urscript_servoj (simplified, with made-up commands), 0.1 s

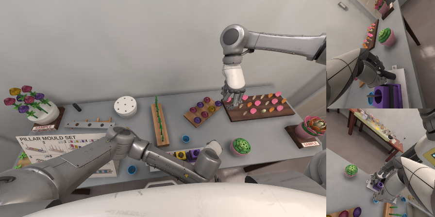R joints 68 70 -76 97 -67 105 41, 452 -322 340, 0 0 -100, -100 -1 0, 58, tips 13 14 134, 26 88 136, 7 88 135, -11 44 71. L joints 45 -6 -105 95 0 -78 63, 305 -259 82, 23 11 -97, -50 86 -2, 20, tips 16 -33 134, 26 -71 135, 7 -69 136, -11 -47 60. Torso joints 918. Base. Head -6 55. Camera 127 -11 785, 56 -6 -82, -11 -99 0
right: servoj([1.1897, 1.2304, -1.3327, 1.6991, -1.1623, 1.8267, 0.7112])
right: rq_move(113)
right: set_thumb([0.013, 0.014, 0.134])
right: set_index([0.026, 0.088, 0.136])
right: set_middle([0.007, 0.088, 0.135])
right: set_ring([-0.011, 0.044, 0.071])
left: servoj([0.7776, -0.0963, -1.8282, 1.6585, -0.0064, -1.3551, 1.0916])
left: rq_move(205)
left: set_thumb([0.016, -0.033, 0.134])
left: set_index([0.026, -0.071, 0.135])
left: set_middle([0.007, -0.069, 0.136])
left: set_ring([-0.011, -0.047, 0.060])
set_torso([0.918])
set_base([0.000, 0.000, 0.0000])
set_head([-0.1058, 0.9651])

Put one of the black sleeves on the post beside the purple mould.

right: rq_move(112)
right: set_thumb([0.012, 0.013, 0.134])
left: rq_move(175)
left: set_thumb([0.015, -0.027, 0.134])
left: set_index([0.026, -0.077, 0.135])
left: set_middle([0.007, -0.075, 0.136])
left: set_ring([-0.011, -0.045, 0.065])
set_base([0.000, 0.000, 0.0004])
